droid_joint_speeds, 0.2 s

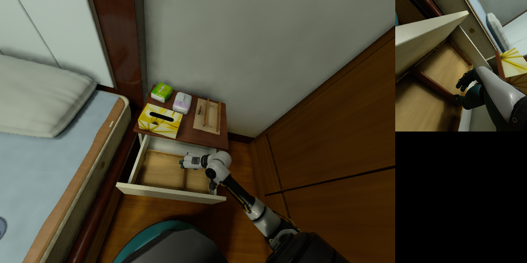R joints 3 35 119 51 -53 -49, 439 -283 89, 18 -9 -98, 57 82 3, 14, tips 15 32 124, 23 61 125, 6 61 125, -10 40 66, -21 39 59. Torso joints 20. Base. Head -33 31. Camera 298 -53 766, 37 -47 -80, -48 -84 26

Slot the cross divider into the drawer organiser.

[0.09, 0.28, 0.13, 0.01, -0.26, 0.69, 0.85, 0.000, 0.000, 0.000, 0.000, 0.000, 0.000, 0.000, 0.000, 0.000, 0.000, 0.000, 0.000, 0.000, 0.000, 0.000, 0.000, 0.000, 0.000, 0.00, 0.00, 0.00]
